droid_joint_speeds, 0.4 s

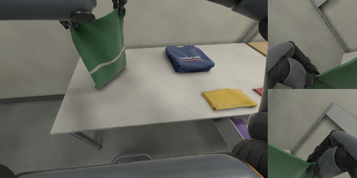R joints 107 56 -80 89 98 -41 18, 684 18 1230, 26 25 -93, 66 67 36, 0, tips 14 39 124, 24 49 125, 6 52 126, -13 48 121. L joints 118 71 -87 125 71 -108 111, 546 170 1229, 27 21 -94, -70 -63 -34, 0, tips 15 -42 123, 24 -50 125, 6 -51 125, -13 -47 121. Torso joints 617. Base. Head -5 52. Camera 125 -6 1365, 61 -5 -79, -9 -100 0

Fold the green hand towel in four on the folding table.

[-0.04, 0.29, -0.04, 0.38, -0.07, 0.04, 0.12, 1.00, 0.000, 0.000, 0.000, 0.000, 0.000, 0.000, 0.000, 0.000, 0.000, 0.000, 0.000, 0.000, 0.34, -0.09, -0.28, 0.16, 0.28, 0.07, 0.31, 1.00, 0.000, 0.000, 0.000, 0.000, 0.000, 0.000, 0.000, 0.000, 0.000, 0.000, 0.000, 0.000, -0.002, 0.000, 0.000, 0.000, 0.00, 0.00]
